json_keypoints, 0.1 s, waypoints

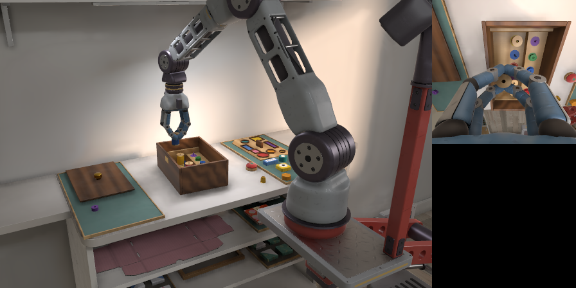R 477 -526 150, 1 0 -100, -100 3 -1, 0, tips 19 -5 146, 18 7 146, -18 6 146, -18 -6 145. Base. Camera 953 686 601, -43 -83 -35, -89 46 0
{"arm": {"points": [475.4, -525.8, 270.1, 486.6, -526.0, 150.2, 466.6, -525.4, 150.0], "thumb": [19.3, -4.7, 146.0], "index": [18.4, 6.6, 146.1], "middle": [-18.4, 5.9, 145.5], "ring": [-18.4, -6.2, 145.4]}, "base": [0.0, 0.0, 0.000]}

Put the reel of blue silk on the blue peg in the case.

{"arm": {"points": [445.8, -536.6, 263.1, 455.7, -537.5, 143.0, 435.4, -536.4, 143.1], "thumb": [18.5, 3.7, 142.1], "index": [18.4, -5.8, 139.9], "middle": [-18.4, -5.4, 140.9], "ring": [-18.4, 4.4, 140.3]}, "base": [0.5, -0.1, -0.001]}
